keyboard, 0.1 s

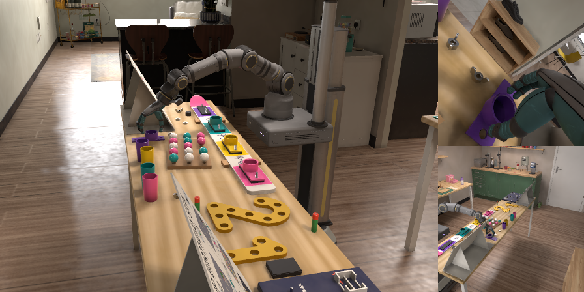R -245 551 1561, 0 100 0, -96 0 -27, 56, tips 13 5 105, 18 73 106, 3 74 106. Base. Camera 589, 1 36 93, 100 -2 0

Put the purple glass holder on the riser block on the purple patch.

> f1 x8
